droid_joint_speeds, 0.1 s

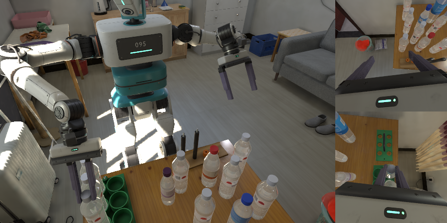R joints 109 46 -119 89 -102 55 55, 643 -308 928, 51 -6 -86, -11 -99 0, 29. L joints 27 75 -6 137 -114 96 54, 433 362 1009, 57 10 -82, 17 -98 0, 128. Torso joints 332. Base. Camera 1029 -178 1496, -74 25 -62, 33 94 -2

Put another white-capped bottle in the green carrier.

[-0.19, -0.02, -0.03, -0.05, -0.15, -0.16, 0.09, 1.00, 0.04, -0.02, -0.03, -0.01, -0.01, 0.02, 0.00, 0.00, 0.000, 0.000, 0.000, 0.00]
